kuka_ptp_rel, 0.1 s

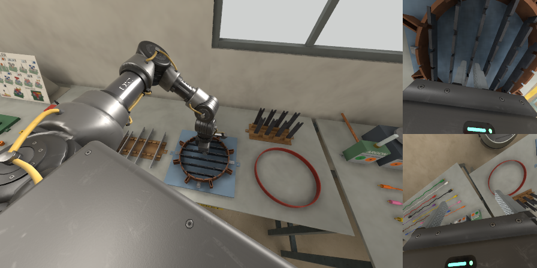R joints -14 138 17 106 -71 43 127, 418 -476 460, 0 0 -100, 0 100 0, 110. L joints 89 26 -125 109 -55 -11 -81, 446 206 47, 0 -1 -100, -95 -32 0, 18. Torso joints 783. Base. Head 30 53. Camera 115 37 691, 52 30 -80, 50 -87 0

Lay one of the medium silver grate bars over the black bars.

R: PTP_REL {A1 -0.05, A2 0.00, A3 -0.02, A4 -0.07, A5 0.01, A6 0.00, A7 -0.06}
L: PTP_REL {A1 1.24, A2 0.07, A3 0.49, A4 1.30, A5 -1.22, A6 0.53, A7 1.72}
